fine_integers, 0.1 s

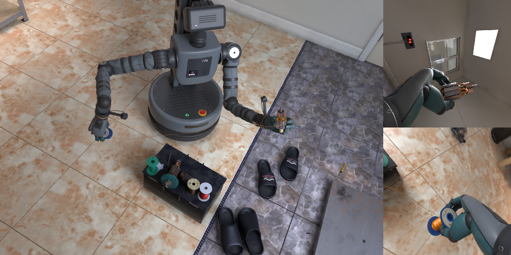R 252 -500 300, -44 14 -89, 70 -56 -44, 27, tips 14 25 123, 24 70 125, 5 64 125, -10 43 55, -22 42 50. L 598 185 617, 56 -54 62, -49 -83 -28, 34, tips 12 -20 124, 23 -70 125, 6 -69 125, -10 -43 56, -22 -42 51. Camera 1254 -508 1595, -57 26 -78, 29 95 11
25203,-49981,30028,-24691,-12507,4842,2711,1427,2460,12278,2401,6967,12465,501,6376,12476,-995,4273,5547,-2193,4203,5040,59751,18531,61738,10360,-6563,24957,3414,1183,-2035,12434,2332,-7029,12499,574,-6868,12518,-1034,-4330,5560,-2206,-4186,5107

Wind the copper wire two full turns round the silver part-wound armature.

25637,-49853,31423,-23962,-14598,4410,1233,1520,4814,11603,2207,5498,12086,573,5333,12061,-1006,4295,5517,-2157,4203,5042,59742,18524,62288,10401,-6664,24830,1915,1815,-5718,11160,2123,-5372,12023,551,-5340,11852,-1064,-4259,5605,-2131,-4094,5190
